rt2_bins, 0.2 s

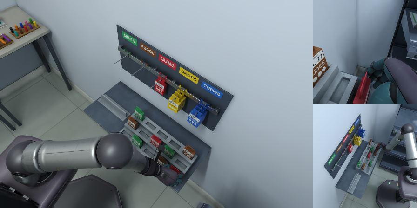R 352 -463 76, 52 -14 -84, -26 -97 0, 53, tips 15 13 124, 21 80 126, 4 81 126, -13 74 122, -27 77 109. Base. Camera 6 -471 1144, 52 20 -83, 42 -91 4

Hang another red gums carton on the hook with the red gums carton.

0 128 128 148 128 128 128 155 128 127 128 128 130 128 128 128 128 128 128 128 128 128 128 128 128 128
